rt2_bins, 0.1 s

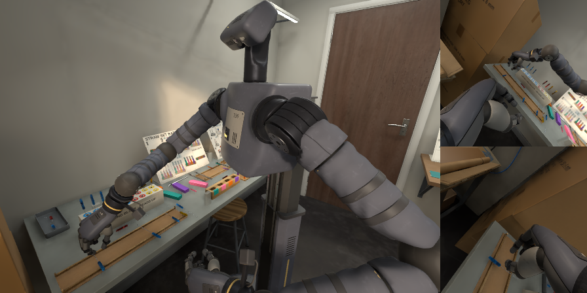R 557 -12 102, 11 -22 -97, 89 47 0, 6, tips 15 32 125, 15 61 125, 6 43 74, -9 41 66, -21 40 59. L 281 163 151, -17 -96 -24, -99 16 5, 6, tips 15 -32 125, 15 -62 125, 7 -44 74, -10 -40 66, -21 -39 59. Base. Camera 383 577 603, -34 -88 -32, -94 35 1

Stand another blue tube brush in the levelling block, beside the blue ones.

0 128 128 118 128 128 128 239 128 128 128 128 128 128 128 128 128 128 128 128 128 128 128 128 128 128 128 128 128 237 128 128 128 128 128 128 128 128 128 128 128 128 128 128 128 128 128 128
